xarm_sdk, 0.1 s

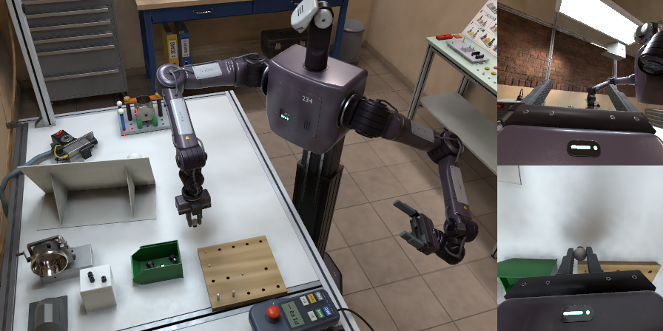R 478 -155 82, 0 0 -100, -86 51 0, 23. L 250 445 319, 45 -69 57, -84 -55 0, 110. Base. Camera 1247 631 1282, -61 -45 -65, -61 79 3
right.set_servo_cartesian([477.5, -155.4, 81.5, 179.9, 0.3, -120.3])
right.set_gripper_position(179)
left.set_servo_cartesian([250.1, 445.1, 318.6, 0.2, -55.4, 122.9])
left.set_gripper_position(850)
base.move(0.0, 0.0, 0.0)

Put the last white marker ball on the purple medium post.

right.set_servo_cartesian([478.7, -154.0, 81.1, 179.9, 0.2, -120.4])
right.set_gripper_position(94)
left.set_servo_cartesian([251.5, 446.7, 317.6, 0.2, -55.4, 122.9])
base.move(-6.1, -4.8, -0.8)
